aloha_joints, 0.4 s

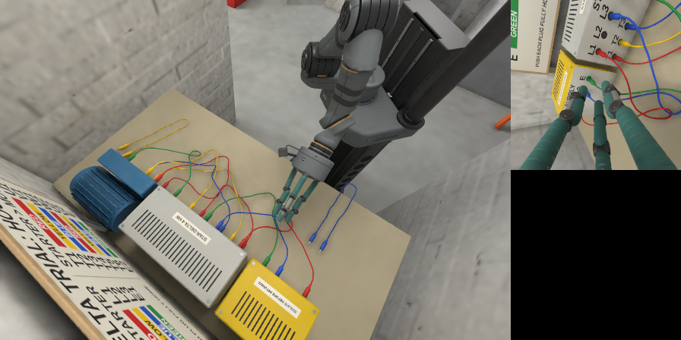R joints 19 -96 29 138 55 -55 -147, 451 370 188, 62 57 -54, 40 -82 -41, 30. Torso joints 814. Base. Camera 585 518 831, -13 -43 -90, -97 25 3
[0.327, -1.671, 0.510, 2.401, 0.966, -0.958, -2.557, 0.23, 0.814, 0.000, 0.000, 0.000]

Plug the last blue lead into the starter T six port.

[0.155, -1.850, 0.566, 2.343, 1.367, -1.007, -2.608, 0.23, 0.816, 0.000, 0.000, 0.000]
